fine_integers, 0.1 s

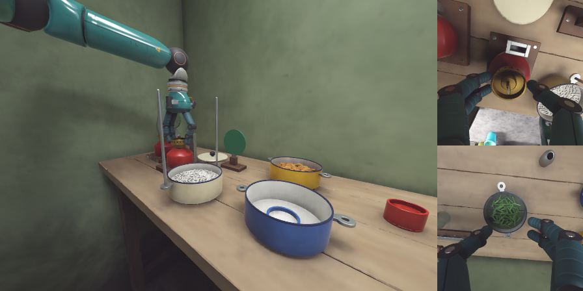R 456 -220 945, -1 0 -100, 0 100 0, 56, tips 0 -37 145, 12 36 146, -12 36 146. L 508 415 886, -1 2 -100, 0 -100 -2, 55, tips 0 36 145, 12 -36 147, -12 -36 147. Base. Camera 174 50 964, 83 52 -20, 54 -84 0
45552,-21974,94539,1,-31351,26,5579,0,-3708,14525,1152,3581,14641,-1151,3581,14641,50827,41459,88598,-31262,-63,116,5500,0,3587,14545,1151,-3643,14679,-1152,-3604,14668,0,0,0

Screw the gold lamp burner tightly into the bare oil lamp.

45555,-21974,94529,3,-31349,25,5624,0,-3754,14550,1152,3615,14646,-1151,3615,14645,50943,41422,88628,-30299,-7615,64,5348,0,3401,14546,1151,-3443,14679,-1151,-3397,14667,-1,3,0
